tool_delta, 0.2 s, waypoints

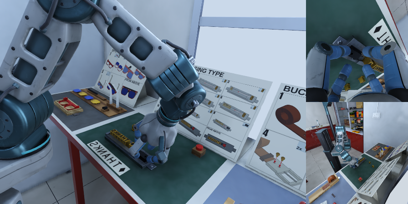R -3 355 466, -33 89 31, -63 -45 63, 43, tips 0 -31 157, 29 0 157, 0 31 157, -29 0 157. Base. Camera 401, 3 38 93, 100 -7 0

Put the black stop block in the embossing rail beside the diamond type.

R500517509498499500499t500500500i502500500m500500500r498500500 B500500500
